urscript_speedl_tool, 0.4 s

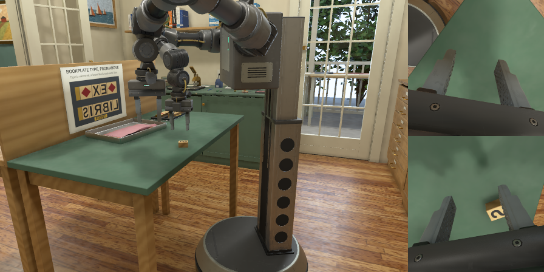R -109 314 1217, 0 100 0, 98 0 -19, 55. L -177 202 906, 0 100 0, -100 0 -9, 51. Base. Camera 384, 0 28 96, 100 1 0

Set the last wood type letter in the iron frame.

speedl(in_tool([-0.002, 0.000, 0.001, 0.00, 0.00, 0.00]), a=5) # right
rq_move(127) # right
speedl(in_tool([0.000, 0.000, 0.000, 0.00, 0.00, 0.00]), a=5) # left
rq_move(138) # left
set_base([0.000, 0.000, 0.419])
